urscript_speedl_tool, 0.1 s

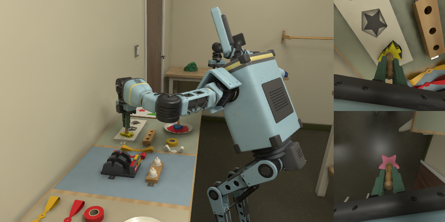R 365 391 1864, 0 100 0, -99 0 -17, 14. L -191 507 1188, 0 100 -1, 66 -1 -75, 13. Base. Camera 575, 1 34 94, 100 -2 0

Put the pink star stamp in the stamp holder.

speedl(in_tool([-0.001, 0.051, 0.010, 0.00, 0.00, 0.09]), a=5) # right
rq_move(255) # right
speedl(in_tool([0.000, 0.000, 0.000, 0.00, 0.00, 0.00]), a=5) # left
rq_move(255) # left
set_base([0.000, 0.000, 0.00])
